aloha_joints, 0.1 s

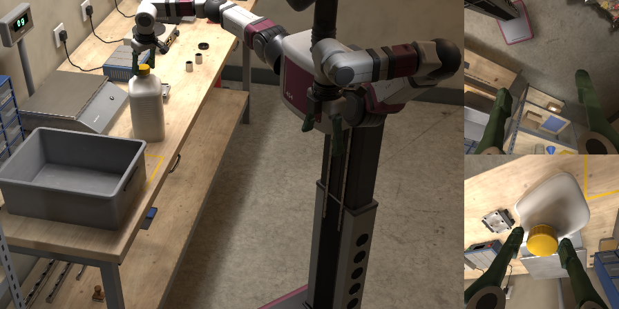R joints -5 93 57 -93 79 -138, 309 -651 273, 5 -20 -98, 97 24 0, 56. L joints 16 138 112 -39 88 -161, 270 288 500, 0 0 -100, 0 100 0, 100. Torso joints 942. Camera 1081 1220 1340, -42 -69 -59, -85 52 -1
[0.278, 2.415, 1.962, -0.686, 1.535, -2.805, 1.00, -0.087, 1.622, 0.989, -1.620, 1.378, -2.409, 0.56, 0.942]

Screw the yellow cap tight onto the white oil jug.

[0.271, 2.416, 1.958, -0.686, 1.533, -2.810, 1.00, 0.253, 1.482, 0.669, -1.820, 1.637, -2.785, 0.16, 0.942]
